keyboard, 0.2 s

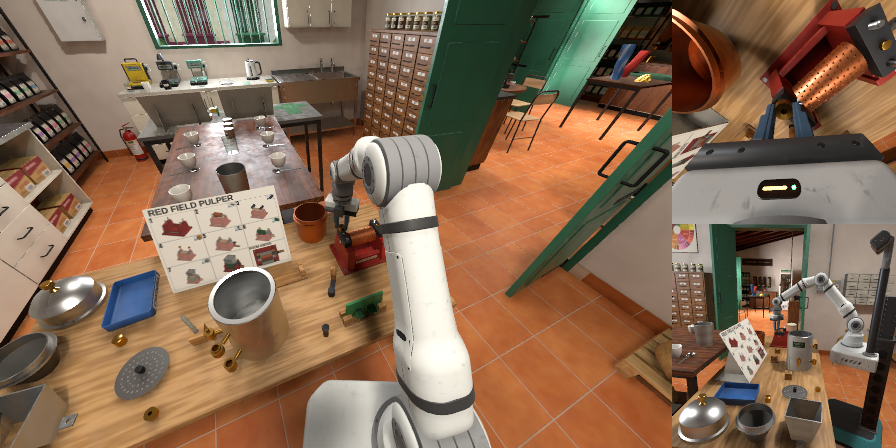R 21 568 632, 0 100 1, 95 0 -30, 24. Base. Camera 719, 0 66 75, 100 0 0

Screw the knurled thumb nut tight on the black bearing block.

> e12 x24
